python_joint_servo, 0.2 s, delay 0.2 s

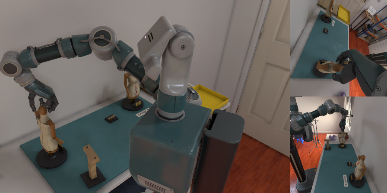R joints 116 4 -131 59 130 -101 170, 598 -52 288, 13 15 -98, -65 -73 -20, 41, tips 15 19 125, 24 75 126, 7 75 126, -10 41 63, -22 40 58. Torso joints 728. Base. Camera -102 528 891, 34 -77 -54, -90 -43 5
arm.servo_j([2.033, 0.077, -2.288, 1.023, 2.262, -1.758, 2.971])
arm.gripper.move(0.041)
arm.move_thumb(0.015, 0.019, 0.125)
arm.move_index(0.024, 0.075, 0.126)
arm.move_middle(0.007, 0.075, 0.126)
arm.move_ring(-0.010, 0.041, 0.063)
arm.move_little(-0.022, 0.040, 0.058)
torso.move(0.728)
base.move(0.000, 0.000, 0.000)

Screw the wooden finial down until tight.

arm.servo_j([2.057, 0.198, -2.148, 1.295, 1.889, -1.636, 2.435])
arm.move_ring(-0.010, 0.041, 0.065)
arm.move_little(-0.021, 0.039, 0.060)
